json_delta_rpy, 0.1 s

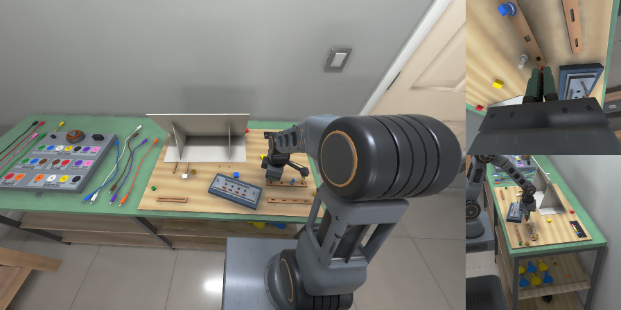R 396 30 82, 0 0 -100, -97 24 0, 6. Base. Head 2 50. Camera 17 169 661, 64 2 -77, 4 -100 0

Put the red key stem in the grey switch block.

{"arm": {"position": {"x": -3.1, "y": 26.2, "z": 5.1}, "rotation": {"roll": 0.1, "pitch": 0.0, "yaw": -0.8}, "grip": 0.00}}
